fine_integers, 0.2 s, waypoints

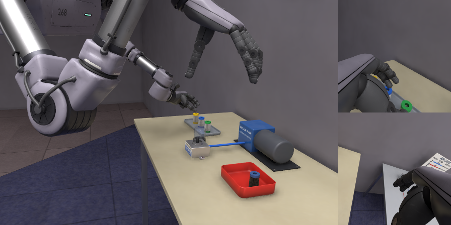R 505 -196 1279, 0 1 -100, 100 0 0, 96, tips 15 -12 123, 26 105 124, 5 106 125, -16 106 122, -40 102 103. L 322 609 990, 76 11 -64, 2 -99 -15, 50, tips 15 -14 124, 23 -79 125, 5 -79 125, -11 -40 66, -27 -38 59. Base. Camera 548 -719 1354, -25 93 -28, 96 27 1
50461,-19599,127932,-22154,-22225,-65,9600,1502,-1203,12307,2592,10542,12444,500,10633,12532,-1610,10618,12174,-3972,10202,10319,32225,60877,99048,-27209,632,-12536,5019,1482,-1413,12432,2341,-7917,12523,500,-7948,12505,-1128,-3982,6594,-2710,-3787,5927,0,0,0

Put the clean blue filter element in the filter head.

50474,-19610,127943,-22166,-22233,-57,9600,1499,-1201,12307,2591,10539,12445,500,10631,12533,-1610,10615,12175,-3972,10200,10320,30337,65376,97745,-26339,-2052,-12690,5006,1491,-1421,12433,2347,-7878,12524,500,-7888,12500,-1139,-3974,6594,-2737,-3780,5936,-8,4,0
